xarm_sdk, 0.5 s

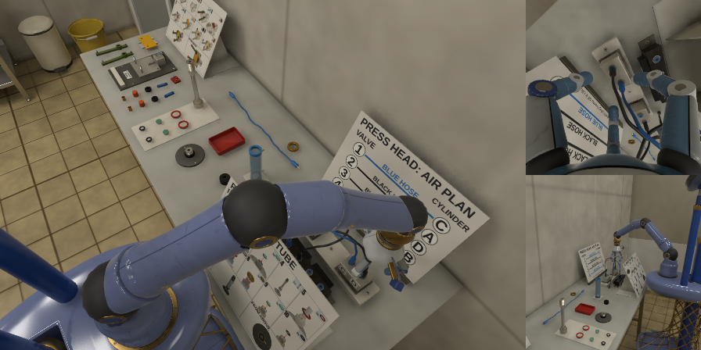R 568 -227 170, 0 1 -100, -45 89 0, 65, tips 0 -41 144, 35 20 142, -35 21 142. Base. Camera 160 -317 982, 35 47 -81, 80 -60 0
arm.set_servo_cartesian([568.1, -227.2, 170.5, 179.7, 0.2, -153.0])
arm.set_gripper_position(391)
arm.move_thumb(0.0, -41.2, 143.8)
arm.move_index(34.7, 20.1, 142.2)
arm.move_middle(-35.1, 20.6, 142.3)
base.move(0.0, 0.0, 0.0)

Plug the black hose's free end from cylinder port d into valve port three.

arm.set_servo_cartesian([578.1, -272.4, 198.1, 179.7, 0.1, -153.0])
arm.set_gripper_position(232)
arm.move_thumb(0.0, -27.3, 132.3)
arm.move_index(22.1, 12.3, 132.7)
arm.move_middle(-21.7, 12.7, 132.8)
